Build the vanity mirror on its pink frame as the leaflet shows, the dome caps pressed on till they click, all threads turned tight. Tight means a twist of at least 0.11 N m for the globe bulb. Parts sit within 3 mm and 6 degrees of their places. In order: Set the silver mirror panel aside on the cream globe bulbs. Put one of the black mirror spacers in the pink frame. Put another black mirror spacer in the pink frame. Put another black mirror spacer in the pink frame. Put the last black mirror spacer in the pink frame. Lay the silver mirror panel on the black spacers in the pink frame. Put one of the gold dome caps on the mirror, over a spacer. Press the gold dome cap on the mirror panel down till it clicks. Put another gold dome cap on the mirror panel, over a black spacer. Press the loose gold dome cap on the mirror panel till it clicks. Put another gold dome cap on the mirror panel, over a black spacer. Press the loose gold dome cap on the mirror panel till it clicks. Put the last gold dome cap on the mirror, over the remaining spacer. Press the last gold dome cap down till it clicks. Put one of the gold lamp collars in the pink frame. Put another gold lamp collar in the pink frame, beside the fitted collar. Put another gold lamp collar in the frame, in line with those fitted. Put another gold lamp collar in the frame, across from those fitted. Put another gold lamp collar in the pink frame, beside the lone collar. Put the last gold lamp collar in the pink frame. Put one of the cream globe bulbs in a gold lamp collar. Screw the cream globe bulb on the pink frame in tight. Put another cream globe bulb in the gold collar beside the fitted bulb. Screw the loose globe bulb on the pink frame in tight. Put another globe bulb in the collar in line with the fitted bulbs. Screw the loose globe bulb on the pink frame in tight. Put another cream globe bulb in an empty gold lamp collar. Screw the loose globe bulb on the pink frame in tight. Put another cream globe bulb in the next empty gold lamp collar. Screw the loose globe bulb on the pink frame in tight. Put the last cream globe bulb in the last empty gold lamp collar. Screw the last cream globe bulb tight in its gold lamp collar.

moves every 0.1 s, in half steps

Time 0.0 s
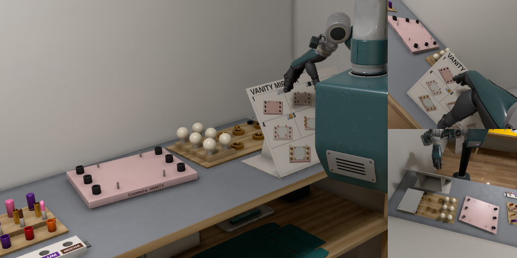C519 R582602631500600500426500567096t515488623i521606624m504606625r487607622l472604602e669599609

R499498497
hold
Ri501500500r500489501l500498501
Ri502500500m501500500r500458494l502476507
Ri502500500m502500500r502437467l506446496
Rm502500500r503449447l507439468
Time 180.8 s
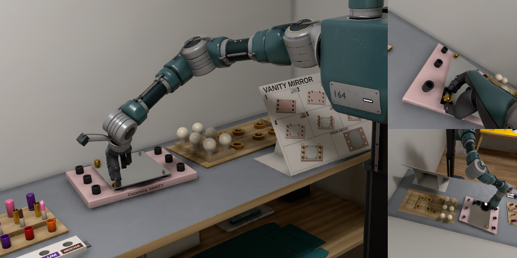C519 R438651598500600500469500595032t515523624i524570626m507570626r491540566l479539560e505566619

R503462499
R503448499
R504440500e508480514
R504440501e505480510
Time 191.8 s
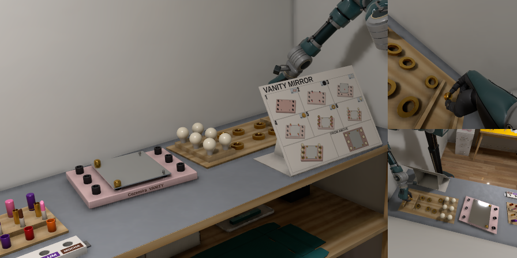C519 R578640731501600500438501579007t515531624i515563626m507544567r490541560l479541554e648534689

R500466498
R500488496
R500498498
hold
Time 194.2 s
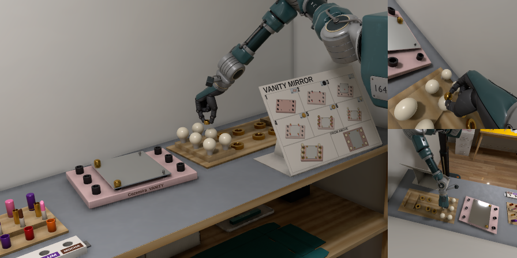C519 R508636679502600501420501560007t515531624i516563626m507544568r490541560l478541555e588531657

R488498493
R473498488
R454500481500502500500
R439502475
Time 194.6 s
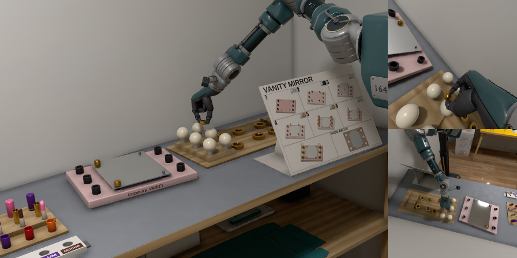C519 R503636678502600500420501560007t515531624i516563626m507544568r490541560l478541555e584532656

R419500470500504500500
R404498465502504501500
R391498460502506501500
R384500457
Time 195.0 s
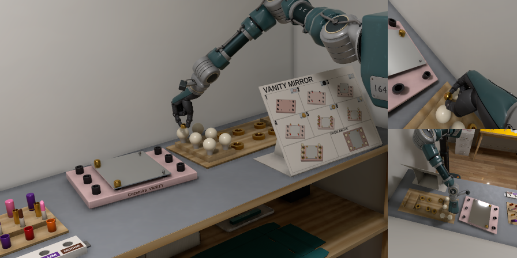C519 R488636673502600501422501562007t515531624i516563626m507544568r490541560l478541555e571538654

R380502456500506500500
R381506458
R389510459502504501500t501507499i500493498
R401516463502504501500i501492498m500500499l500500499
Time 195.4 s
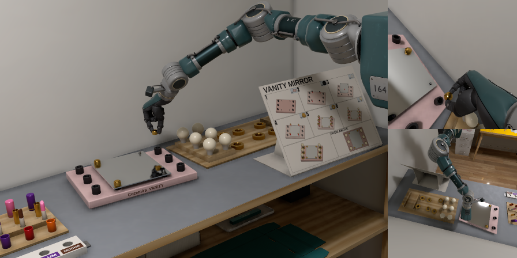C519 R460638664502600501424501565007t515531624i515563626m507544568r490541560l478541555e553550647

R423528472501504503500t501508498m500500498r500501498l500500498
R447536481t501509498i501491498m500500497
R474538490501502503500t501510497r500501498l500501498
R493532495t501508498i501492498m500501498r499501498
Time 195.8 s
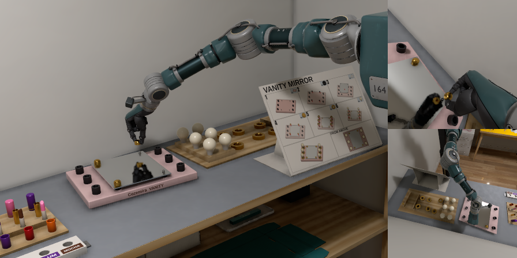C519 R447645659502600501425500566007t516531624i515563626m507544565r490542558l478541553e542560639

R504518500t501505499i501494499m500501500r499500499
Rt500504499i501495499m500500501r500500501l501499501
R504498500500500500500m500499503r500499502l501499502
Rr500499502
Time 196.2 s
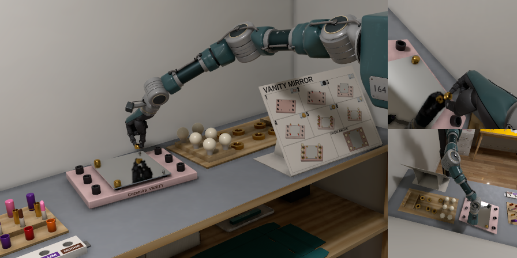C519 R447647659501600502425500567008t516531625i515563626m507544565r490542558l478541553e541562638

hold
hold
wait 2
R507496498
R509496499
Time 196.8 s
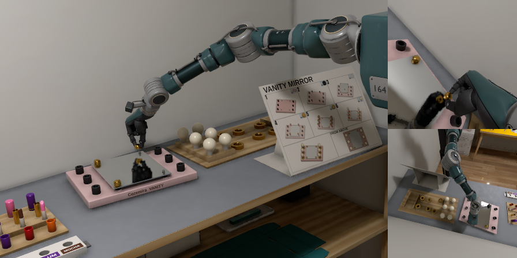C519 R447647659502600501425500567007t516531624i515563626m507544567r490541559l478541554e541562638

hold
hold
hold
R506506500
R507516505
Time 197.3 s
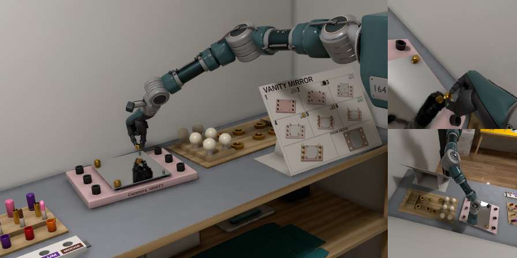C519 R448647660502600501425500567007t516531624i515563626m507544567r490541559l478541554e541562638

R507520505
R504520500
R505514498
R503508497
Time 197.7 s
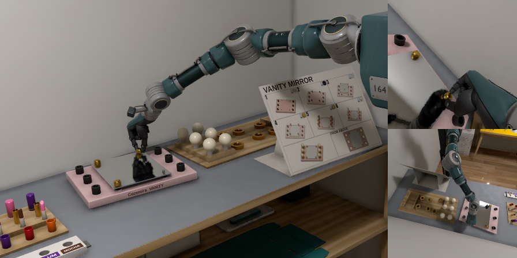C519 R448652660502600501425500567007t516531625i515563626m507544567r490541559l478541554e540564637

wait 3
Rt500503499i500497499
Rt500501500i500500501
Rt500499500i500501500
Rt500498500i500502500
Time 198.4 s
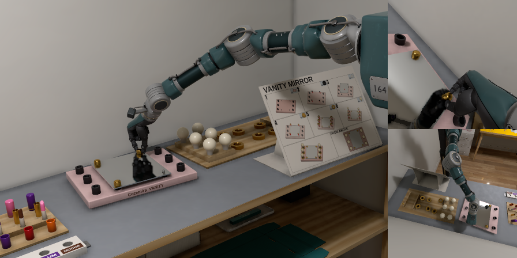C519 R448652660502600501425500567009t516530625i515564627m507544567r490541559l478541554e540564636

Rt500498500i500502499
Rt500497500i499503500
Rt500494500i500508500m500500502r500500502l500500502
Rt500495500i500506500m499501503
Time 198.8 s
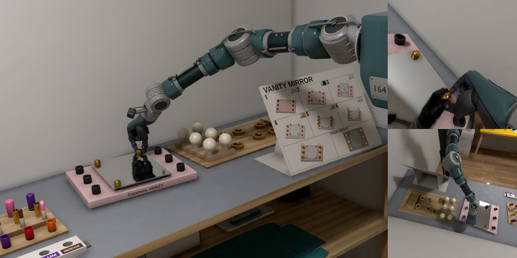C519 R448653660502600501425500567014t515526625i515567626m507544568r490541560l478541554e540564636

Rt500497500i500503499m499501504l500500503
Rm500500502r500500502
Rm500500502r500500502
Rm500500502r500500502l500500501
Rr500500502
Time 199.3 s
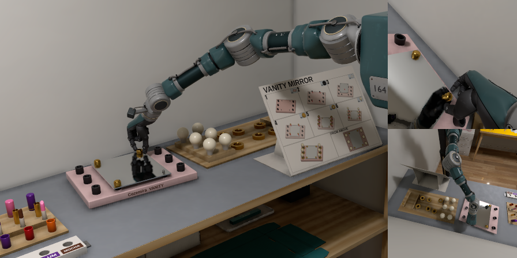C519 R448652660502600501425500567019t515523625i515571625m506544572r490541563l478540558e540564636

Rm500500502r500500502
R504490500l501499501
R504478500r500499501
R505460498r500499501
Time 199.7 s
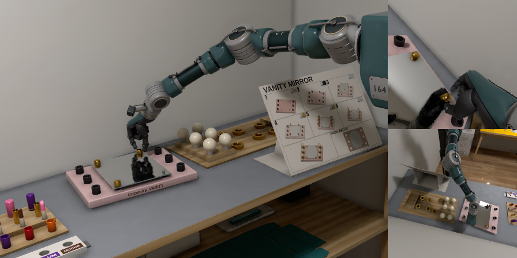C519 R448651661502600501425500567019t515523625i515571625m506544574r490541565l479540559e541563637

R505444498l500499501
R504436500
R505438498
R505454498
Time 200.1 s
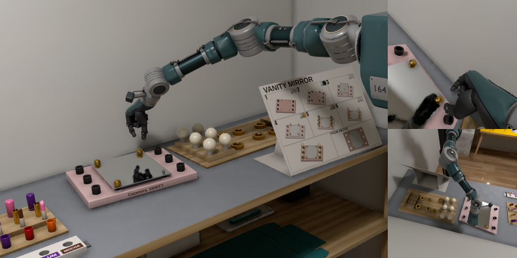C519 R448639660502600502425500567019t515523625i515571625m506544574r490540566l478539559e544558641

R503474499
hold
hold
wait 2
Rt500497501i500505501m500499505
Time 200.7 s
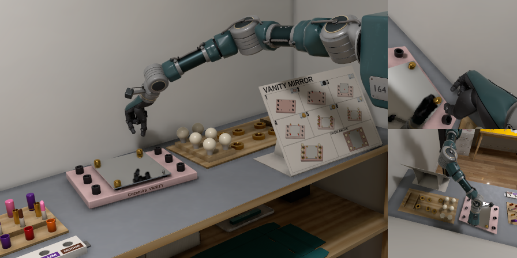C519 R448637660502600501425500567019t515523625i515571625m506544574r490540566l478539560e545557641

Rt500486502i500514502m499503522
Rt500474501i503526501m498525543
Rt500470498i507528498m497554545
Rt500478496i508520496m501553527
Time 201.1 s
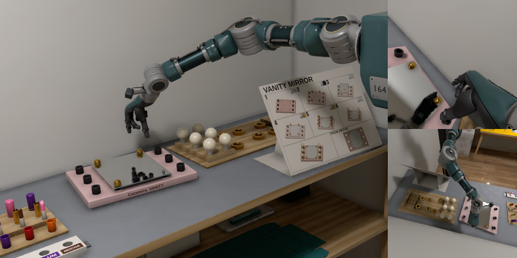C519 R448637660502600502425500567067t515499626i518596627m504566617r490540566l478539560e545557641

Rm502538508
Rm502518500
Rm501508500
hold
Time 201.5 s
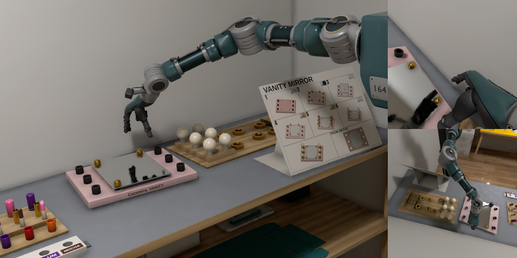C519 R448637660502600502425500567096t515488623i523602626m506605626r490540566l478539560e545557641

Rt500507502i501500500m500497500
Rt500513502i501494500m500491500
Rt500516501i500491500m500489500
Ri500492499m500489500
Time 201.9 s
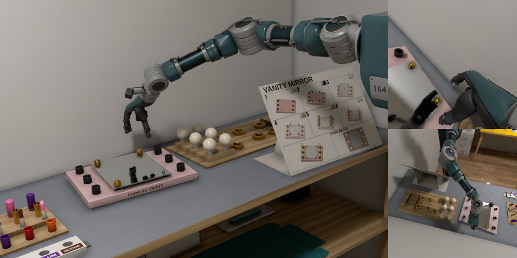C519 R448637660502600502425500567082t515500625i524595626m506598625r490540566l478539560e545557641

Rt500509499i500492499m500488500
Rt500510500i500490500m500488500
Rt500514500i500488500m500488500
Rt500513500i500488500m500488500
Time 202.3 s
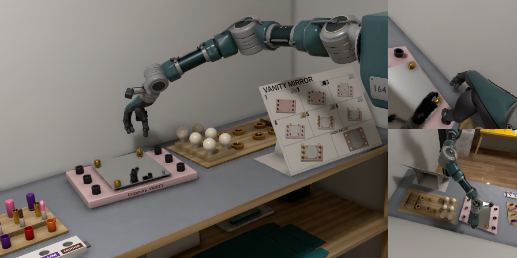C519 R448637660502600502425500567056t515513624i524583626m506584626r490540566l478539560e545557641

Rt500510500i500489500m500488500
Rt500509500i500489500m500488500
Rt500502499i500498499m500498499
Rt500499500i500498500m500498500
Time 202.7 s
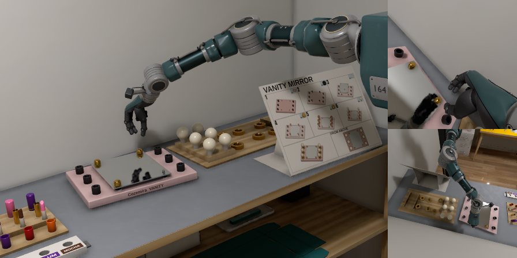C519 R448637660502600502425500567032t515523624i524571626m506571626r490540566l478539560e545557641

Rt500502500i500497500m500498500
Rt500503500i500497500m500497500
Rt500501500
Rt500501500i500499500m500499500
R505500498t500505499i500497499m500497499r500500499l501501499
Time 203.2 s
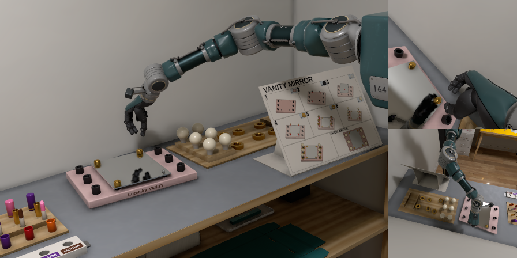C519 R448637660502600502425500567028t515525624i524568625m506569625r490540566l478539560e545557641

R501508496499500502500t500501500i500500501m500499500r500501500l501500500
R500518494497500503500t500505499i500498499m500497499r500500499l500500499
R500534494t500498501i500501501m500501501r500500501l500500501
R503544497
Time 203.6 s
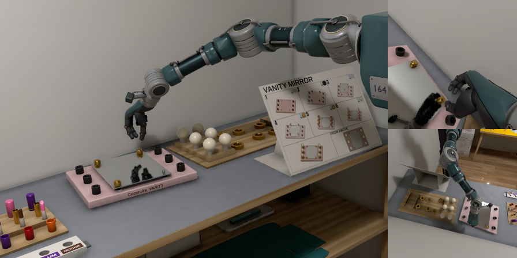C519 R448642660501600500425500567025t515527624i524567625m506567625r490540566l479539559e544559640

R503542497
R503532499t500499500
R505516498
hold
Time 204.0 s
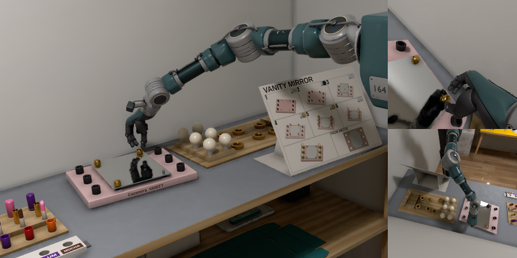C519 R448648659500600500425500567027t515526624i524568626m506568626r490540566l479539560e542562638

hold
hold
R503498499
hold
hold
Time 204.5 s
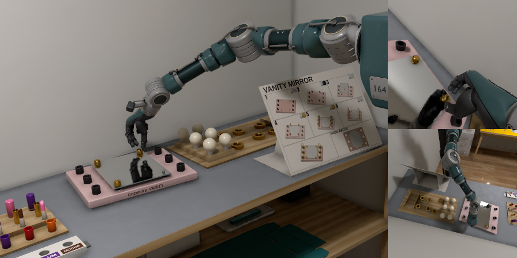C519 R448648660501600500425500567027t515526624i524568626m506568626r490540566l479539560e541562638

R500500500
R497500503
hold
R502498501
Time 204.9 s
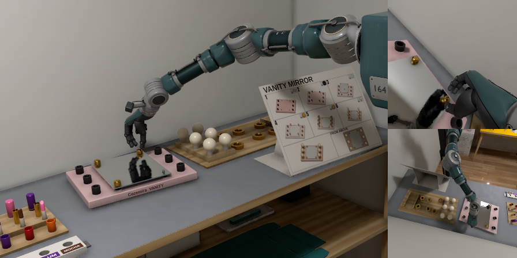C519 R446648660501600500425500567027t515526624i524568626m506568626r490540566l479539560e541563637

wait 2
Rt500505500i500493500m500494500
hold
Rt500505500i500493499m500494499
Rt500504500i500493499m500494499
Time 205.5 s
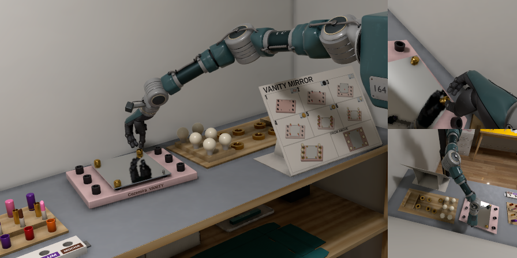C519 R446648660500600500425500567016t515530624i524561626m506562626r490540566l479539560e541563637

Rt500504500i500494500m500495500
Rt500504500i500495500m500496500
Rt500505500i500495500m500495500
Rt500505500i500494500m500495500
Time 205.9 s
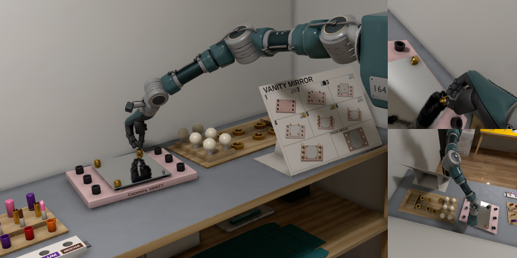C519 R446648660500600500425500567005t515535624i524555626m506556625r490540566l479539560e541563637

Rt500505500m500495500
Rt500505500m500496500
R504510500t500505500
R504532500t500504499i499498499m500498499r500500499l500500499
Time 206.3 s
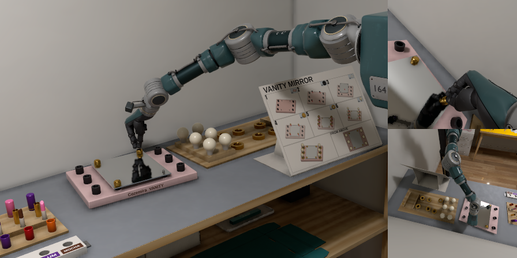C519 R447649660500600500425500567000t515540625i524551626m506551625r490540566l479539560e540563637

R504538500t500507497i499496498m500497498r500500498l500500498
R505536498t500509497i499495498m500495498r500500497l501500497
Rt501510496i498494497m500494497r500500497
R500534500i498494498m499495498r500500497l501501497
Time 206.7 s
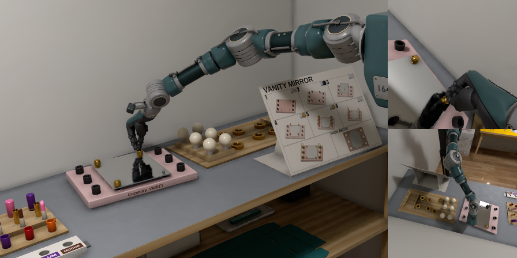C519 R447649660499600499426500567000t516543624i524550625m507550625r490540563l479539557e539565635

Rr500500497
R501532498m499496498l500500498
R500516500t500503499i499500499m500502499r500501500l501500500
R500502500t499491501i501510500m501512501r500500502l501499502
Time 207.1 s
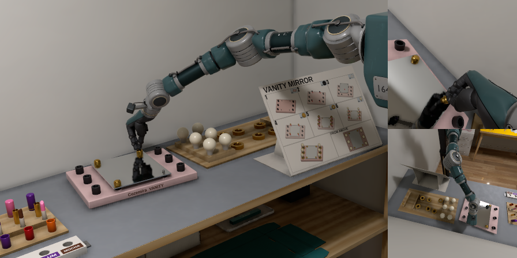C519 R447650660499600499426500567000t516543623i524550626m506549624r490540561l479540555e539565636

R500494500t499483501i501517500m500515500r500500504l500498503
R504490495t499482501i500513500m500516501r500500504l500499503
R510488491t498482501i499510500r500500502
R512490490t500493500r500500502
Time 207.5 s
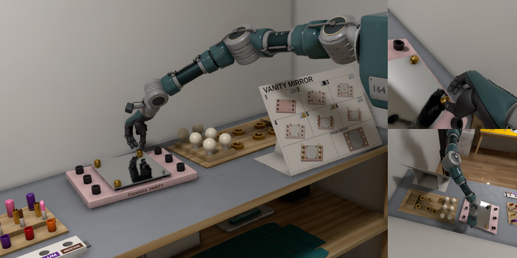C519 R447649661501600500425501567026t515525624i524566625m506567625r490540565l479539558e541563637

R510496495t500499500i500503500l500500501
R506504496t500502500
R503512497
R503518497
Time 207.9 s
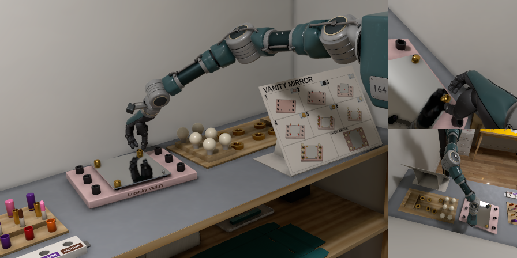C519 R447650660501600500425500566029t515524624i524569625m506568625r490540566l479538559e541563637

R504518500
R505514498e488508487
hold
hold
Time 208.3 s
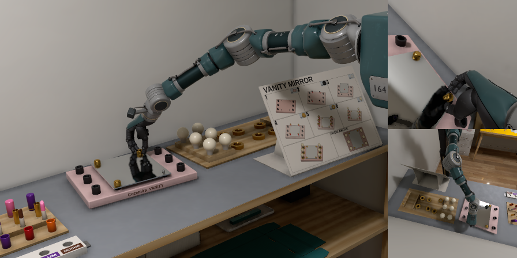C519 R448653660500600500425500567029t515524624i524569625m506568625r490540566l479538559e540564636

hold
R504498500
hold
Rt500505500i500495500m500495500
hold
Ri500495500m500495500
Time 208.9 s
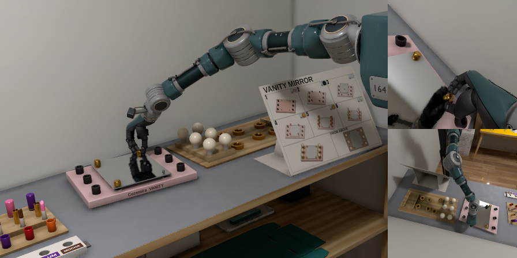C519 R448653660501600500425501567022t515528624i524565625m506565625r490540566l479538559e540564636

Rt500501500i500495500m500495500
Rt500499500i500495500m500495500
Ri500495500m500495500
Ri500494500m500495500
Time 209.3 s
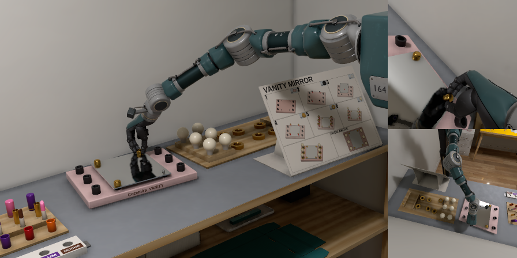C519 R447653660501600500425500567018t515527624i524560626m506560626r490540566l479538559e540564636

Rt500504499i500499499m500499499r500500499l500501500
Rr500500498l500501499
R506496496i499500499r500500497l500501498
R505494498
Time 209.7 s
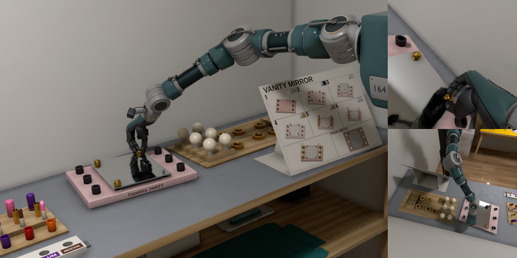C519 R448653660501600500425501567017t515528624i524560625m506560625r490540565l479539558e540564636

R505492498r500501498l500500498
R505492498
hold
hold
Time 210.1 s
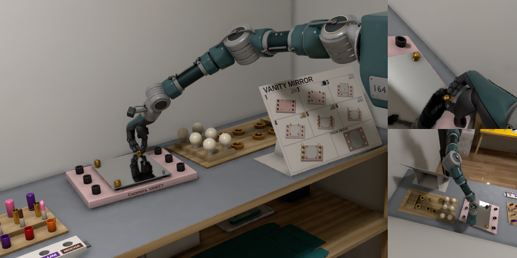C519 R448652660500600500425500567016t515529624i524560625m506560625r490541563l478539556e540563636

hold
Rt500501500
Rt500501500i500499500m500499500
Rt500499500i500501500m500501500
Rt500498500i500502500m500502500
Rt500497500i500503500m500503500
Rt500497500i500503500m500503500
Rt500494500i500508500m500508500r500500501l500500501
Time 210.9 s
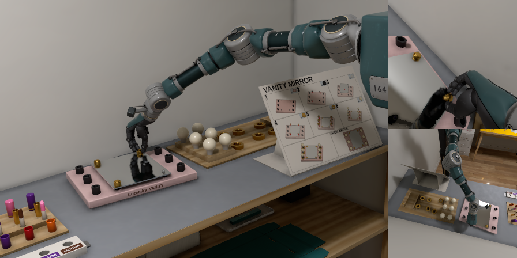C519 R448652660501600500425501567021t514527624i524563626m506563625r490541563l478539556e540563636

Rt500496500r500500502l500500502
Rt501498500
Rm500502500r500500502
Rl501500501
R503496499r500499501
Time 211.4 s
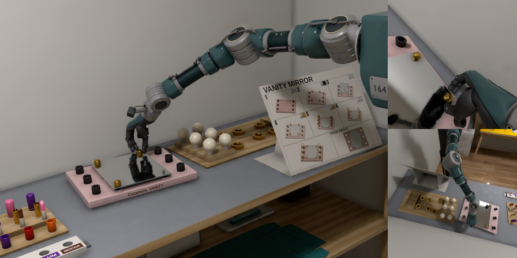C519 R448652660501600500425501567032t515523624i524570626m506570625r491541565l478539559e540563636

R503494499
R505480498l500500501
R505464498
R504440500
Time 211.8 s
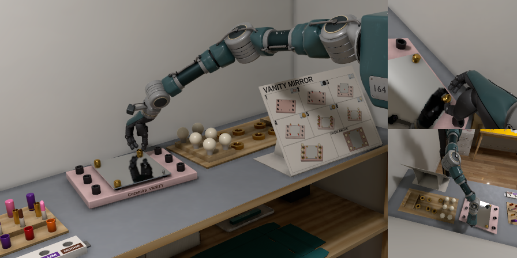C519 R447650660500600500425500567032t515523624i524570626m506570625r491540566l479539559e541562638

R510422497
R529410485
R555414471
R580440457
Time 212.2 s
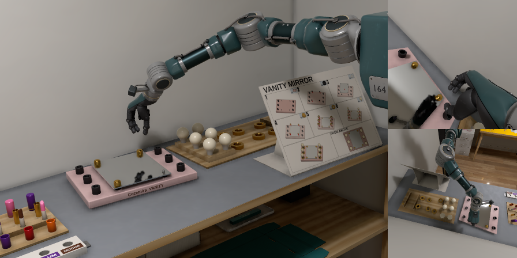C519 R450635658500600500425500567032t515523624i524570626m506570625r491540566l479539560e550553645

R589472450
R583494454
R566500465e538482518
R540502479
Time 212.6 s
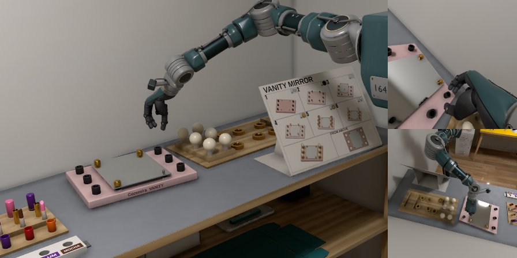C519 R468629649500600500425500567032t515523624i524570626m506570625r491540566l479539560e561545651

hold
hold
hold
hold
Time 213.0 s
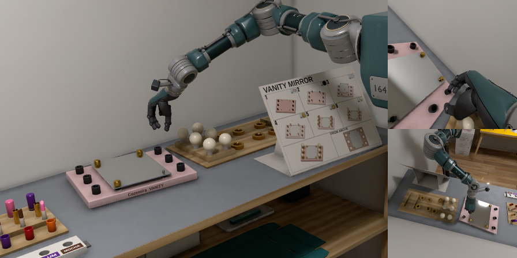C519 R470629647500600500425500567032t515523624i524570626m506570625r491540566l479539560e562545652

hold
hold
R501500498
hold
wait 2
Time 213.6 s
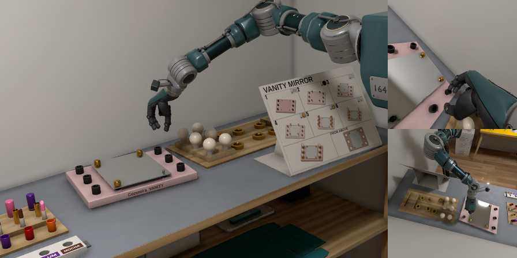C519 R470629647501600500425501567032t515523624i524570626m506570625r491540566l479539560e562545652

B496499497
B487498487
B472496473
B458495460
